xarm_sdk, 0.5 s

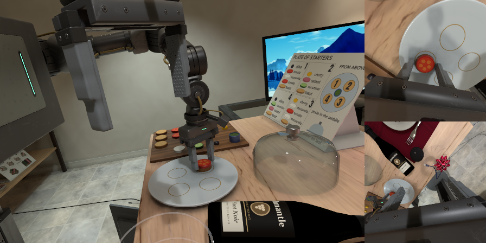R 431 -213 305, 0 0 -100, -64 -77 0, 110. L 507 141 32, 0 0 -100, -81 -58 0, 55. Base. Camera 464 -450 349, 0 95 -30, 99 -5 -15
right.set_servo_cartesian([431.2, -212.8, 305.0, -179.9, 0.1, -40.0])
right.set_gripper_position(850)
left.set_servo_cartesian([506.7, 140.6, 32.1, -179.9, -0.2, -54.3])
left.set_gripper_position(425)
base.move(0.0, 0.0, 0.0)

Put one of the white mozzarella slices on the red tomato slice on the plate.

right.set_servo_cartesian([430.9, -212.7, 305.1, -179.9, 0.1, -40.0])
left.set_servo_cartesian([490.1, 174.5, 60.7, -179.9, -0.3, -54.3])
left.set_gripper_position(472)
base.move(0.1, 0.0, 0.0)
